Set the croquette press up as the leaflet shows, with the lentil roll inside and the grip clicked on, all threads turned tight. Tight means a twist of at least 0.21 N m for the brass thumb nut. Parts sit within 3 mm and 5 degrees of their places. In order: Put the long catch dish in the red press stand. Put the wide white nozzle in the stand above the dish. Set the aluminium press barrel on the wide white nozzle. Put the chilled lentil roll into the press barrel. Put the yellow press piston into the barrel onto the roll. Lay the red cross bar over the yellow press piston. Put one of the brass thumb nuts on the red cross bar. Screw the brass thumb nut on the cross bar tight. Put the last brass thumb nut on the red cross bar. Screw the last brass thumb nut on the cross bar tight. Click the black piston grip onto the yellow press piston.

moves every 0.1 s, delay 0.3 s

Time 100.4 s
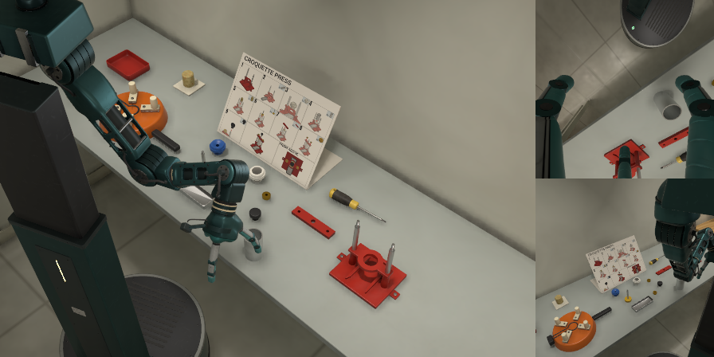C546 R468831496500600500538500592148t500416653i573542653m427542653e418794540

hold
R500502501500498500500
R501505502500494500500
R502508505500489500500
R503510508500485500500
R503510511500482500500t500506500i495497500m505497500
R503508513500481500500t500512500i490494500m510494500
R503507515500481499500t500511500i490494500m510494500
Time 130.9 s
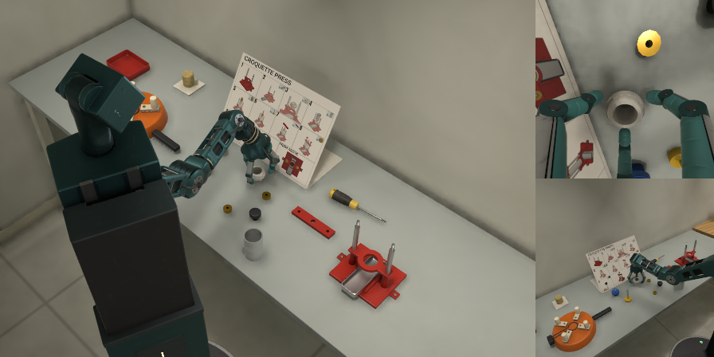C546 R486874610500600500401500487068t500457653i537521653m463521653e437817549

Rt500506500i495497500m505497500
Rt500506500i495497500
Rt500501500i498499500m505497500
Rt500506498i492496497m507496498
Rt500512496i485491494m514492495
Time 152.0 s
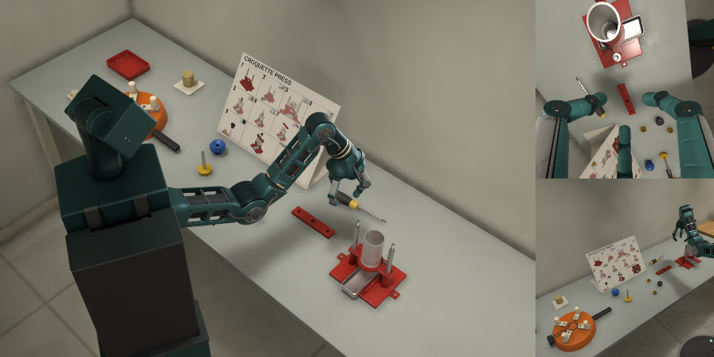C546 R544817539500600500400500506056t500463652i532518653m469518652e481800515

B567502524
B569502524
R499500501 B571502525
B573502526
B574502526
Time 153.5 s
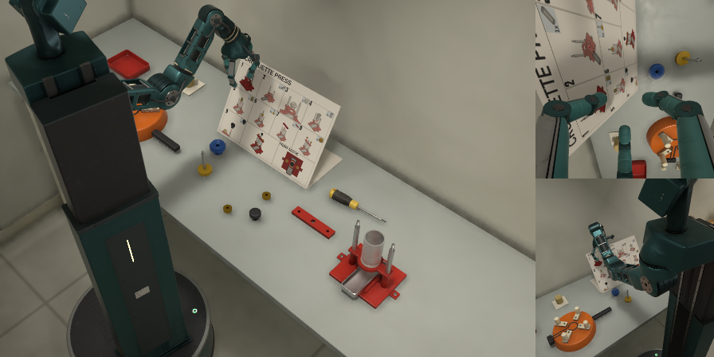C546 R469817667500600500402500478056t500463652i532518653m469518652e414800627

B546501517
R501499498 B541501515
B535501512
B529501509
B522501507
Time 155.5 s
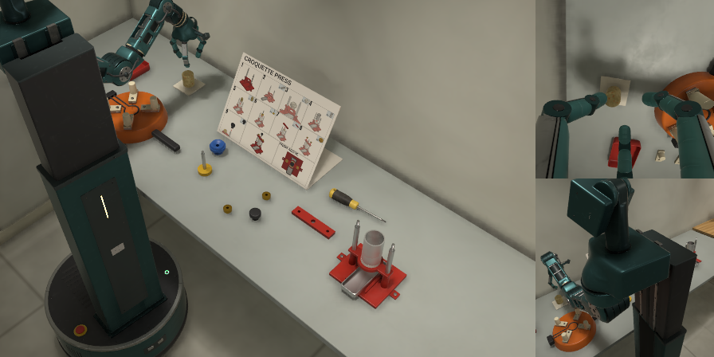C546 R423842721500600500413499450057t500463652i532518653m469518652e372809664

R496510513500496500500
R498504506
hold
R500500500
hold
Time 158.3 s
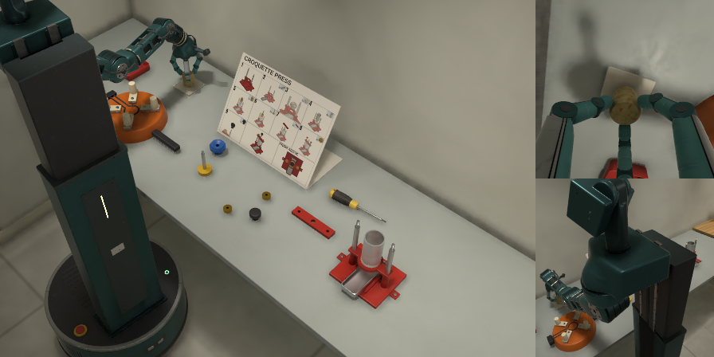C546 R419867733500600500421500439041t500472652i525514652m474515652e369808667

R501490498500501500500
R503478495500503500500
R510468487501506500500
R516462479500508500500
R521460473500510500500
R523460471500510500500
R525462469499510500500
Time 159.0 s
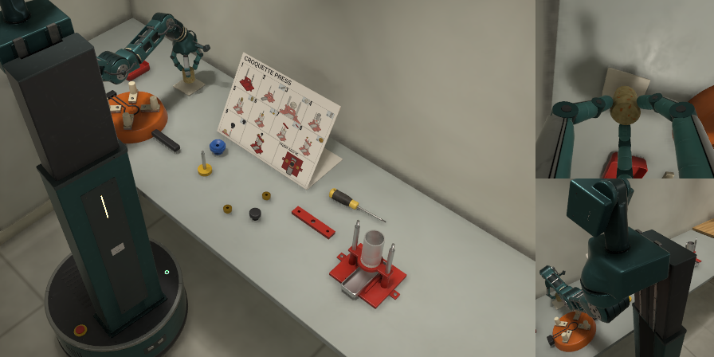C546 R421859730500600500418500443040t500472652i524514652m475515652e370809665

R525462468499510500500
R524462468499510500500
R523462468499509501500
R523461469500509501500
R523462469500509500500
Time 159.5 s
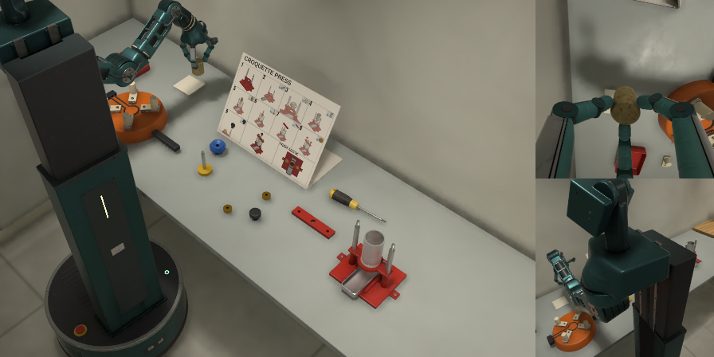C546 R433839715501600501409501458040t500473652i524514652m475515652e377808661

R521464471499509500500
R518467475499508500500
R513475482500506500500
R508483488500504500500
R503492494
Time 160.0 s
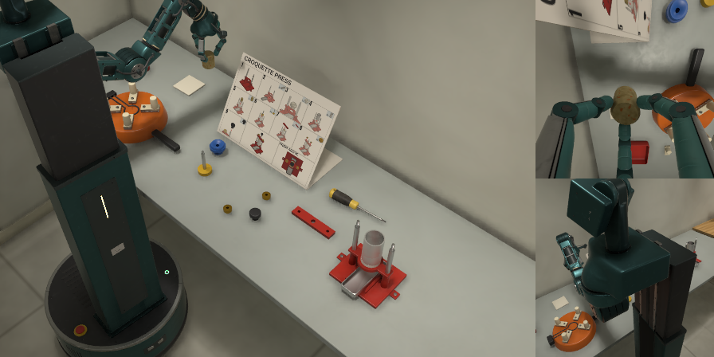C546 R445819698500600500403500474039t500473652i524514652m475514652e388799658

hold
hold
hold
hold
B499500500
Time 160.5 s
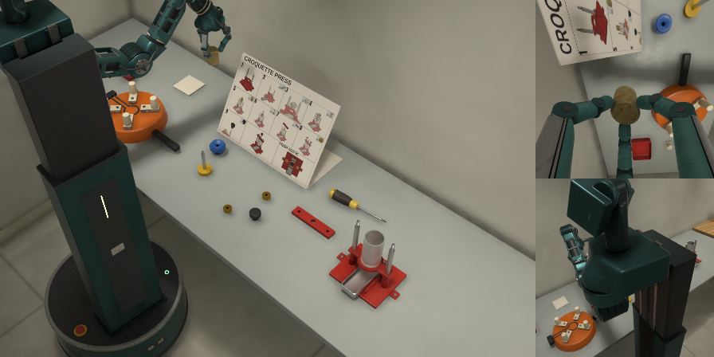C546 R449811692500600500402500481039t500473652i524514652m475514652e392795656

B494500499
B487500498
B480500497
B473500496
B466500495
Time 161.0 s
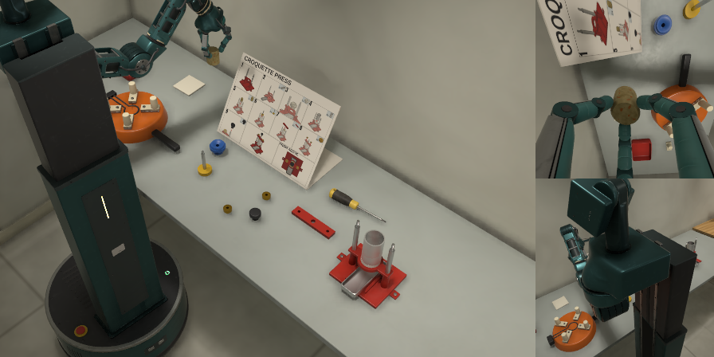C546 R450811691500600500402500481039t500473652i524514652m475514652e392795656

Ri496498499 B460500494
B455500493
B450500492
B445500491
B440501490
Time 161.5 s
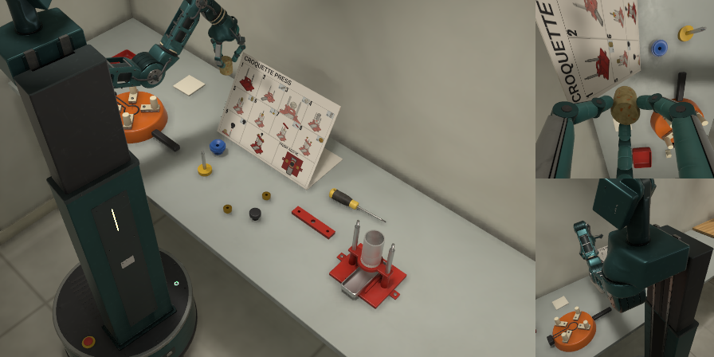C546 R463811676500600500402500483039t500473652i524514652m475514652e403795643

B436501489
B433501490
B430501491
B428501490
B426501489
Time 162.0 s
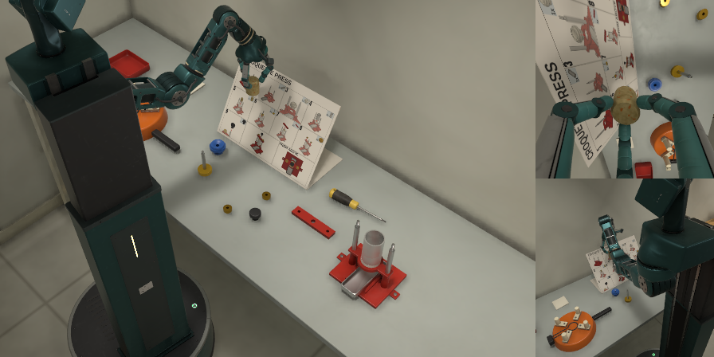C546 R484811651500600500401500486039t500473652i524514652m475514652e424795618

B425501489
B425501489
B426501489
B428501489
B429501490
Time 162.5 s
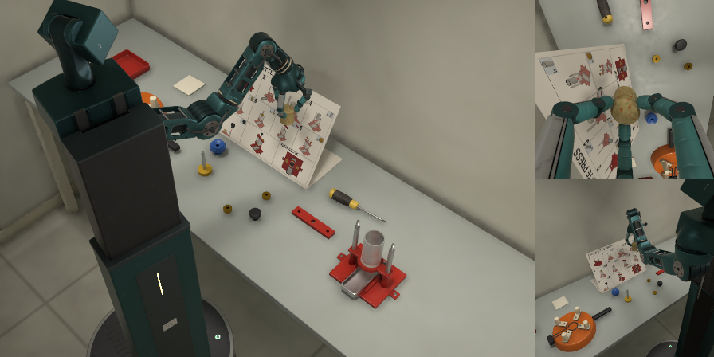C546 R513811612500600500400500490039t500473652i524514652m475514652e450795585

B432501490
B435501490
B439500491
B443500492
B447500491
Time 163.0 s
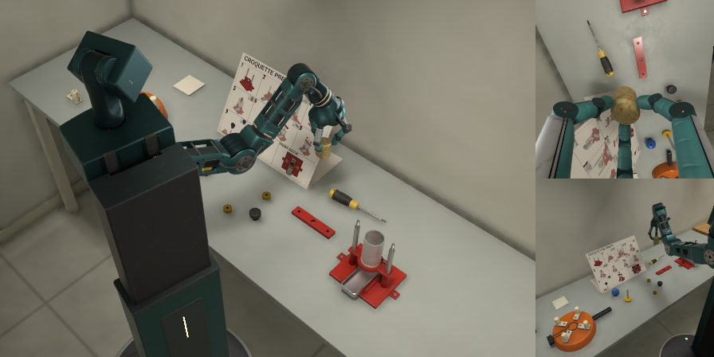C546 R538811576500600500400500494039t500473652i524514652m475514652e474795551

B453500491
B459500493
B465500494
B470500495
B477500496
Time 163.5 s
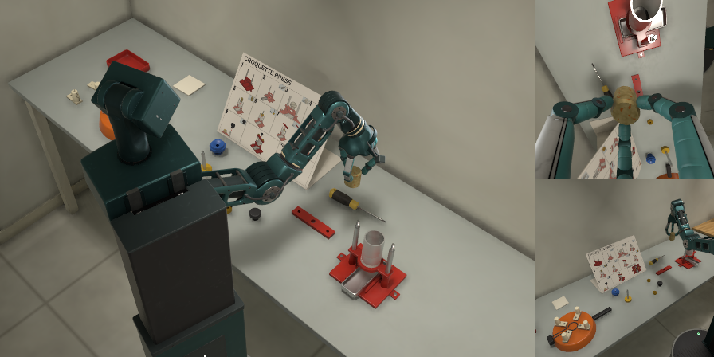C546 R556811548500600500400500497039t500473652i524514652m475514652e492795525

B484500497
B492500499
Ri496499499m505496498
hold
hold
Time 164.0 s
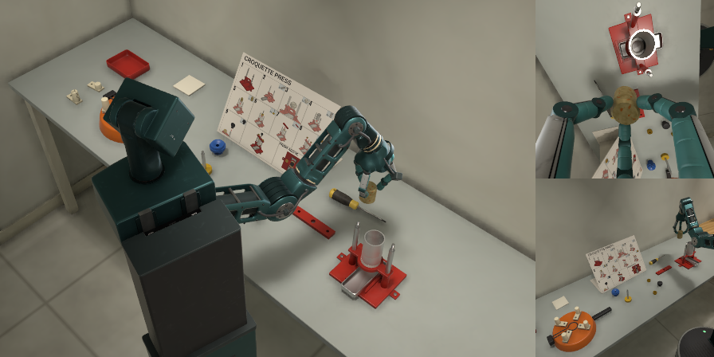C546 R564811535500600500400500499039t500473652i524514652m475514652e500795511

hold
hold
hold
hold
hold
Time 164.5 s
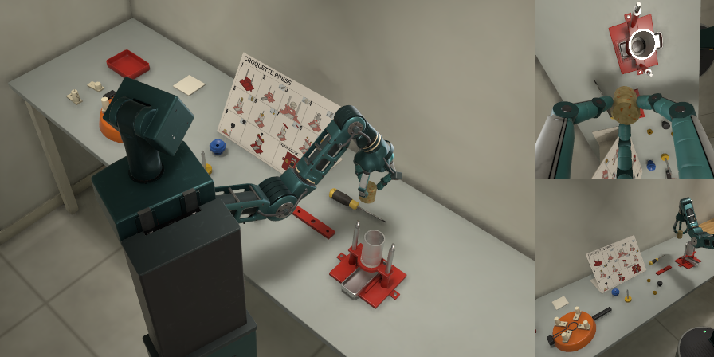C546 R563811536500600500400500499039t500473652i524514652m476514652e501795511

R504502492500501500500
R509505481500503500500m504497499
R511508468500507500500
R509509459500511500500
R502513459500513500500
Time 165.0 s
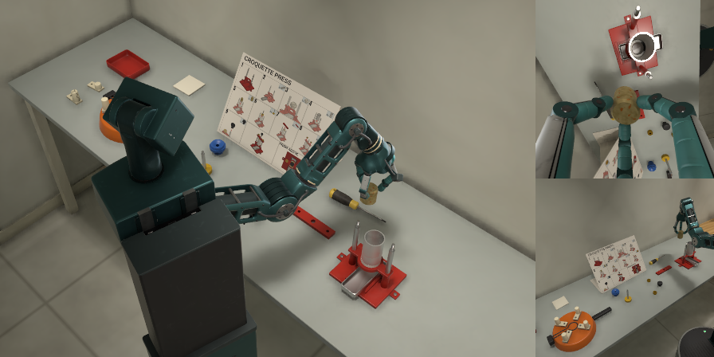C546 R565812534500600500400500500039t500473652i524514652m476514652e501795510

R497515464500513500500
R497514475500510500500
R500510485499507500500
R502506493499503500500
hold
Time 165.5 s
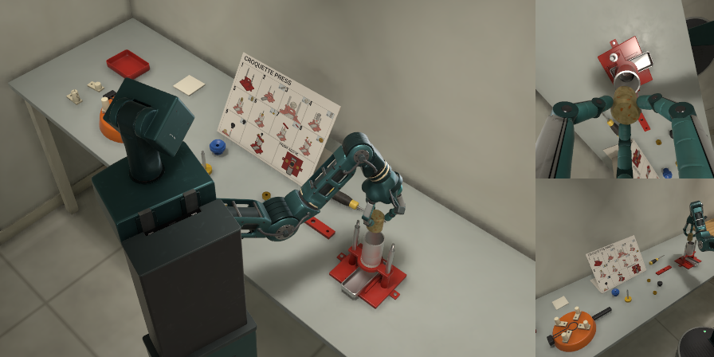C546 R567818514500600501402500520039t500473652i524514652m476514652e502802500

hold
R499499500
R499500500
R499504500
R500508500
R500510500
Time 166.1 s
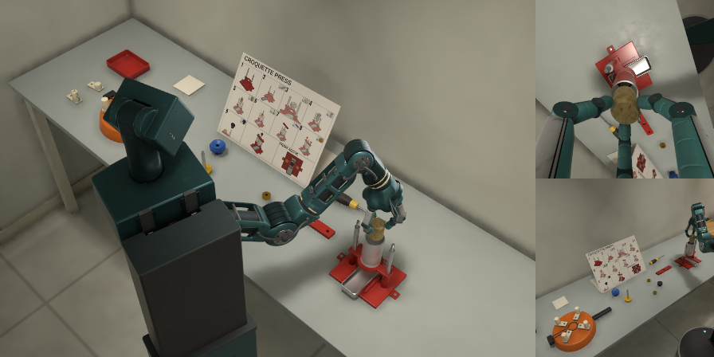C546 R567821512500600500403500524039t500473652i524514652m476514652e501804498

R500511500m504496498
R500515500
R499519500
R499518500
R500515500
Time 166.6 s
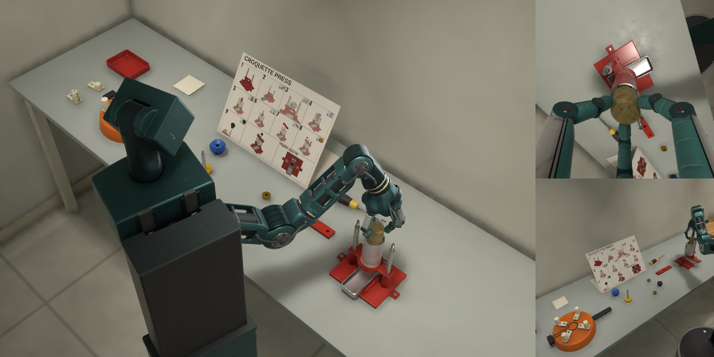C546 R567825512500600500403500524039t500473652i524514652m476514652e500806498

R500508500
R500503500m504497498
Rm504497498
Rm503497498
Ri498498499m503497499
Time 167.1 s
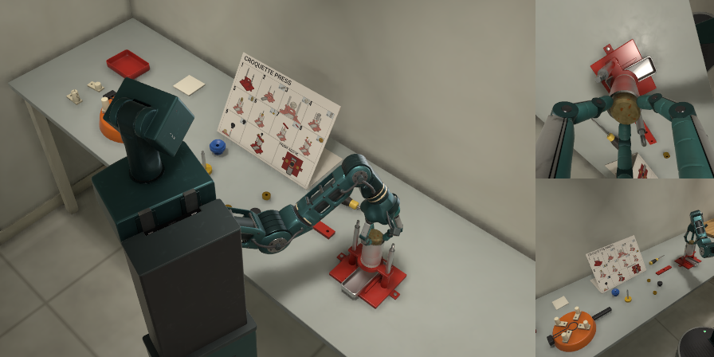C546 R567833512500600500403500524039t500473652i524514652m476514652e497810497

Rt500501500i499499500m501499500
Rt500499500i501500500m499500500
Rt500498500i501501500
Rt500498500i502501500m499501500
Rt500496500i503502500m497502500
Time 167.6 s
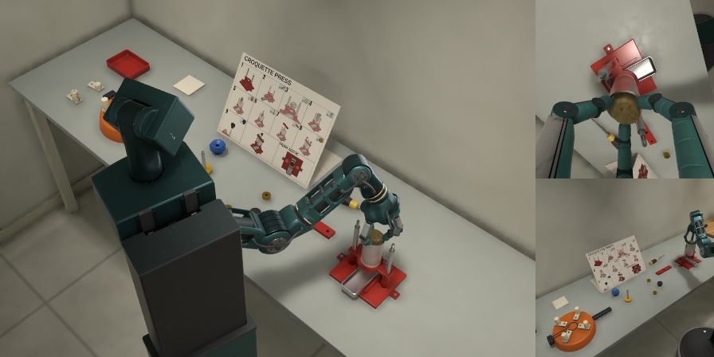C546 R567833512500600500403500524040t500472652i524514652m475514652e497810497

Rt500491500i508505500m492505500
Rt500489500i509505500m491505501
Ri507504500
hold
Ri502501500m498501500
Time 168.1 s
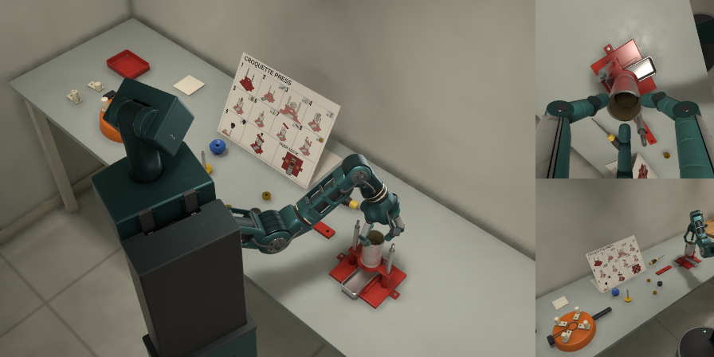C546 R567833512500600500403500524054t500465652i530517652m470517652e497810497

hold
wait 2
R499509500
R499517500t500502500i498499500m502499500
R500514500t500504500i496498500m504498500
Rt500504500m504498500
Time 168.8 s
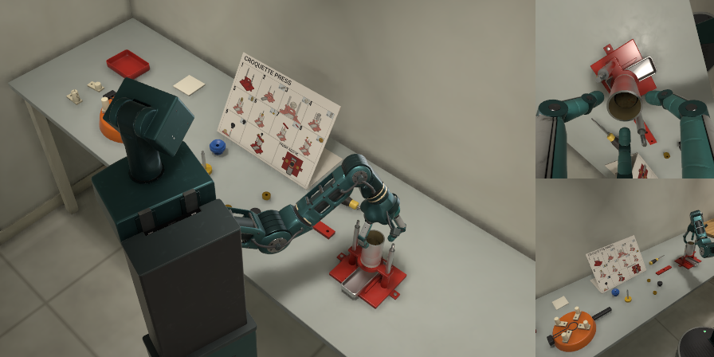C546 R567833512500600500403500524066t500459652i536521652m464521652e497810497

Rt500504500i496498500m504497500
Rt500504500i496498500m504498500
Rt500504500i496498500m504498500
Rt500504500i496498500m500500499
Ri496498499m505497499
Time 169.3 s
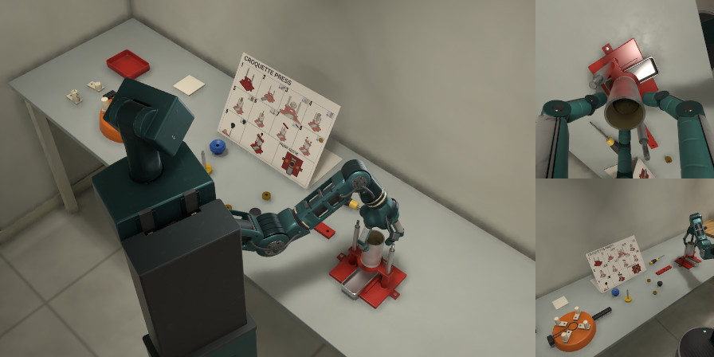C546 R567838512500600500403500524056t500464652i531518652m469518652e496813496

Rt500509497i488493495m514492495
Rt500515494i480489491m522487491
Rt500517493i478488490m523487490
Rt500516494i479488491
R501500499
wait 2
R499499500
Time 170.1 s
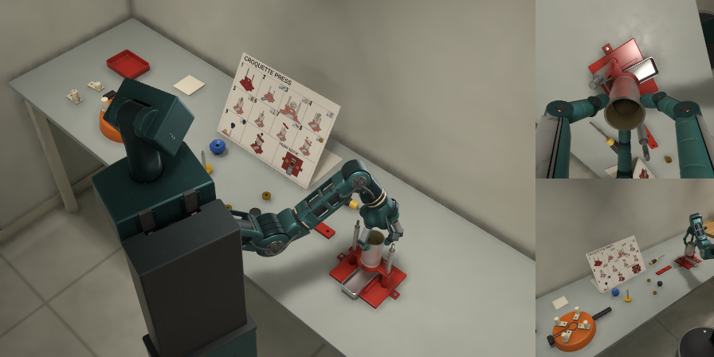C546 R567838512500600500403500524050t500467652i528516652m471517652e496813496

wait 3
Rt500508498i489494497m512493497
Rt500501500i499500500m501500500
Rt500499500i501500500m499500500
Rt500499500i501501500m499501500
Rt500498500i501501500m499501500
Rt500498500i502501500m498501500
Rt500496500i503502500m497502500
Rt500497500
